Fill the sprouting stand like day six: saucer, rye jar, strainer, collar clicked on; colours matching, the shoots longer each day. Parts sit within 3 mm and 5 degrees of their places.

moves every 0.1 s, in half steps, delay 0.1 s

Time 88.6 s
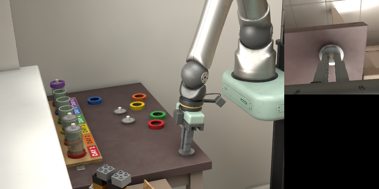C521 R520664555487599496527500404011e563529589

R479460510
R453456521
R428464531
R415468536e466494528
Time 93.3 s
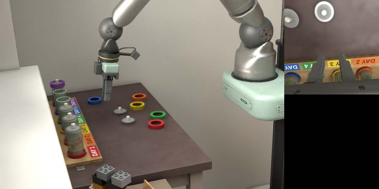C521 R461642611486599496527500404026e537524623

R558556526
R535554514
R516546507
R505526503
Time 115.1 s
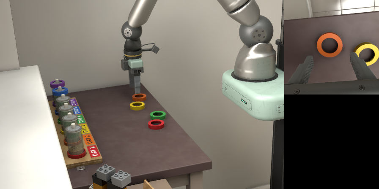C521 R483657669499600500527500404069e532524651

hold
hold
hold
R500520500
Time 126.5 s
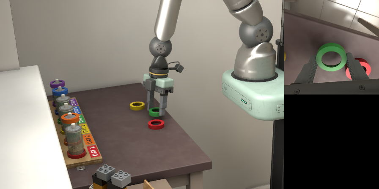C521 R500660623489599491561500421054e540519638

R422448494500512500500
R413454493500512500500
R409462492500512500500
R407464490500512500500
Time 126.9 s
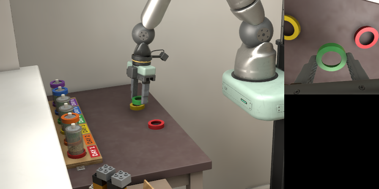C521 R483648622489599492554500416054e543517635

R405466491500512502500
R407466490500512502500
R407466492500512500500e466528480
R405466493500512500500
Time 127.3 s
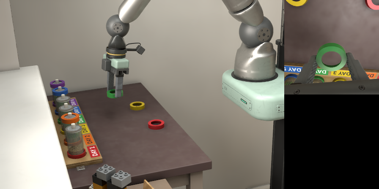C521 R462640620488599494546500411054e536522632

R407466490500512502500
R407466492500512502500
R405474491500512500500
R405486493500510500500
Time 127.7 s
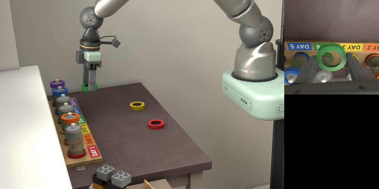C521 R441632618487599495537500407054e527530628

R417506492500510502500
R436524493498510502500
R461536497498508502500
R482538499
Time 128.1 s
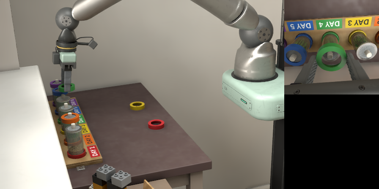C521 R423633616487599496530500404054e515544627

R494524499500502502500
hold
hold
hold
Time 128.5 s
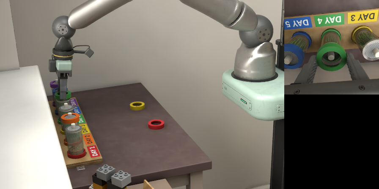C521 R421639616486599496527500404054e513548626

R500504500
R500508500
R498510500
R500514500
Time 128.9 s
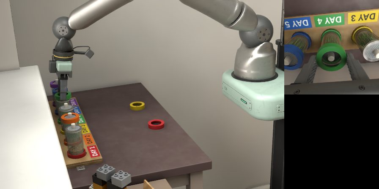C521 R421640616486599496527500404054e513548626

R500520500
R500532500
R500538500
R502552502
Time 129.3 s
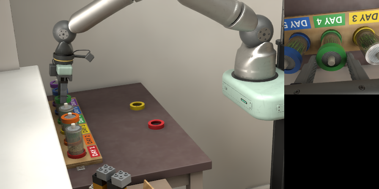C521 R421643616486599496528500404054e512550626

R502554502
hold
hold
R502526500
R500504500
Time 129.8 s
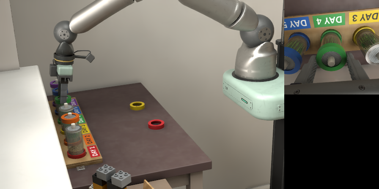C521 R421643616485599496528500404054e512550626

R500496500
R500492500
hold
hold
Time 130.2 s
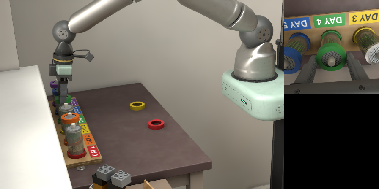C521 R421642616486599496527500404054e512550626

hold
R500502500
R500504502
R502504502
R502502500500500500511
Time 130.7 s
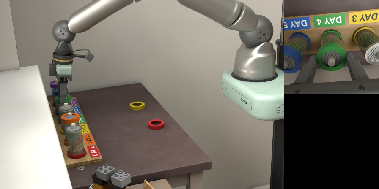C521 R421643616486599496527500404054e512550626

hold
hold
hold
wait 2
R505478503
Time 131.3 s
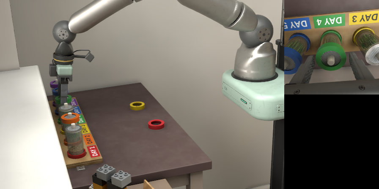C521 R421643616486599496528500404065e512549626

R512460508500500500504
R536466520
R561488532
R578508541
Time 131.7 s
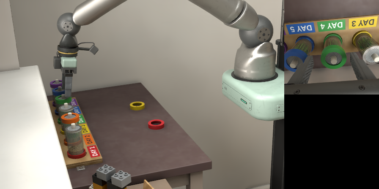C521 R426637619486599496527500404069e516543627

R587522545
R590530547
R590532549
R588534547500500498500
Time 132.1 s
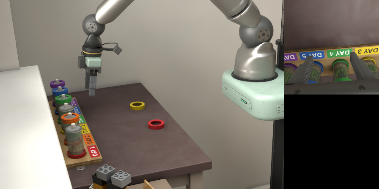C521 R446642629486599496528500404069e526531632

R587534545
R588534547
R588534547
R585536546
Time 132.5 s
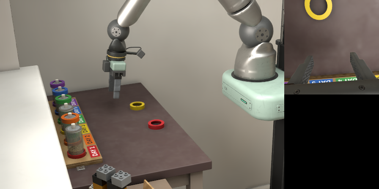C521 R465650640486599496527500404069e532524638

R579538543
R561534532
R540528519
R520518509
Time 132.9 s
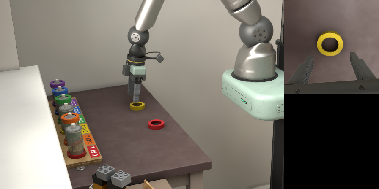C521 R481657648486599496527500404069e535521645

hold
hold
hold
R500518500
R500536500
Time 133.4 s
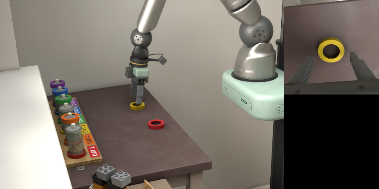C521 R482659649487599496528500404069e535522647

R500534500
R500520500
R500510500
hold
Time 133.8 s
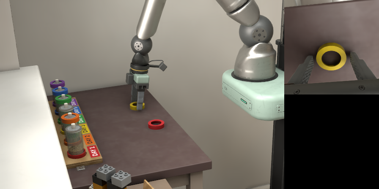C521 R483665649487599496527500404069e530526648

hold
R500498500500500500479
hold
R500500500
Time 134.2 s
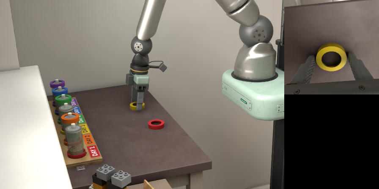C521 R482665649487599496527500404054e530526648

hold
hold
R500500500500500500491
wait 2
R500472500
R495440497e545466478
R488420488
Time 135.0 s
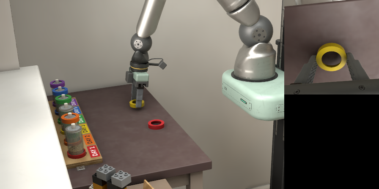C521 R482661649486599496527500404054e531524648

R475414476
R461420464
R449432452
R439448442
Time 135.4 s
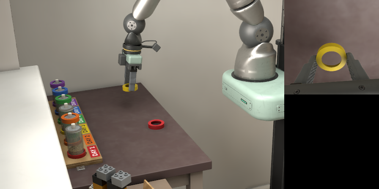C521 R476643642487599496527500404054e542517641

R433460435
R429472431
R429478431
R427480432
